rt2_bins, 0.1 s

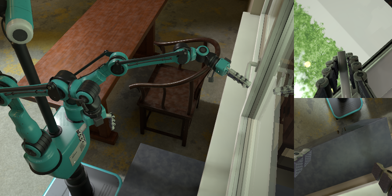R 396 -160 1389, 0 0 -100, 57 82 0, 116. L 928 325 1413, 93 -32 -20, -1 50 -87, 16. Camera 825 -728 2343, -24 64 -73, 94 34 -1

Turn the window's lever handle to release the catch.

0 128 128 128 128 128 128 0 128 127 134 113 130 129 255
